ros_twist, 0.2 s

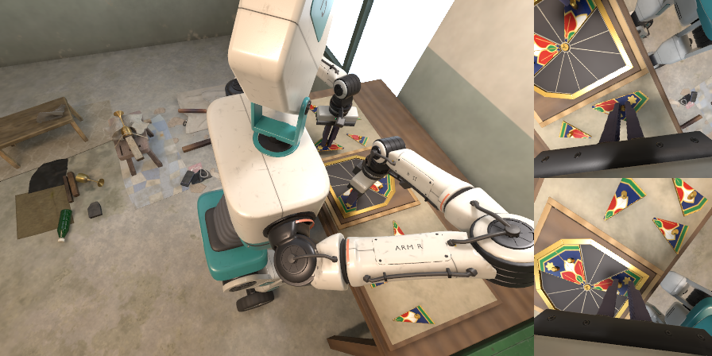R 342 -61 70, 0 0 -100, -91 -42 0, 22. L 354 183 67, 0 0 -100, -95 32 0, 12. Base. Camera -64 -324 795, 18 49 -85, 96 -29 3

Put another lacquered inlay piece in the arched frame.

right_twist: {linear: {x: -0.038, y: -0.184, z: 0.053}, angular: {x: 0.00, y: -0.01, z: -0.11}}
right_gripper: {position: 0.036}
left_twist: {linear: {x: 0.003, y: -0.126, z: 0.070}, angular: {x: -0.01, y: 0.00, z: -0.46}}
left_gripper: {position: 0.000}
cmd_vel: {linear: {x: 0.000, y: 0.000}, angular: {z: 0.00}}
